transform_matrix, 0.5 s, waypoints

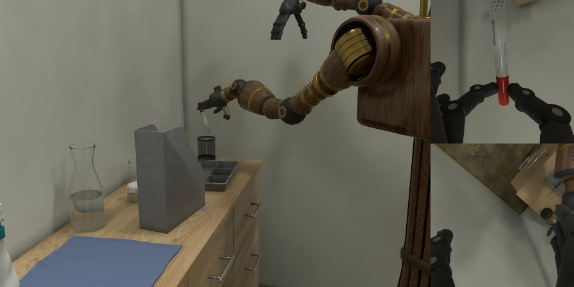R 666 20 539, 0 0 -100, 0 100 0, 126, tips 0 -75 145, 23 74 147, 0 74 147, -23 74 147. L 899 314 232, 85 29 -43, -29 95 8, 9, tips 0 15 144, 23 -77 145, 0 -12 145, -23 -78 145. Camera -970 1295 580, 85 -47 -24, -49 -87 -1
right matrix: -1.000 0.000 -0.001 0.666 0.000 1.000 0.000 0.020 0.001 0.000 -1.000 0.539; gripper: 0.126; thumb: 0.000 -0.075 0.145; index: 0.023 0.074 0.147; middle: 0.000 0.074 0.147; ring: -0.023 0.074 0.147
left matrix: -0.431 -0.288 0.855 0.899 -0.059 0.954 0.292 0.314 -0.900 0.076 -0.428 0.232; gripper: 0.009; thumb: 0.000 0.015 0.144; index: 0.023 -0.077 0.145; middle: 0.000 -0.012 0.145; ring: -0.023 -0.078 0.145

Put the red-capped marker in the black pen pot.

right matrix: -1.000 0.000 0.000 0.666 0.000 1.000 0.000 0.020 0.000 0.000 -1.000 0.539
left matrix: -0.426 -0.225 0.876 0.908 0.073 0.957 0.282 0.310 -0.902 0.184 -0.391 0.233; gripper: 0.000; thumb: 0.000 0.009 0.142; middle: 0.000 -0.002 0.142; ring: -0.023 -0.077 0.145
